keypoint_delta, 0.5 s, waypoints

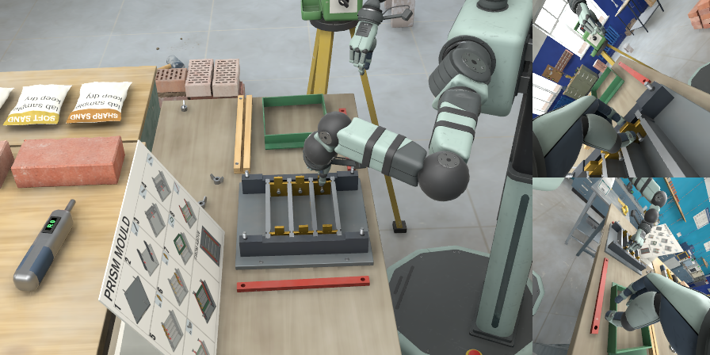R 209 916 1577, 0 100 0, -50 0 -87, 8, tips 13 24 105, 13 54 105, 5 36 62, -8 34 55. L 77 1004 1242, -2 100 8, 4 8 -100, 2, tips 13 -27 104, 14 -46 104, 6 -38 53, -8 -36 46. Base. Camera 1065, -3 63 78, 100 5 0

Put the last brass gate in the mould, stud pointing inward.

R500500500497500496502500504t500500500i500500500m500500500r500500500 L500502500500501488500500510t499503500i498482500m499501508r500502508 B500500500
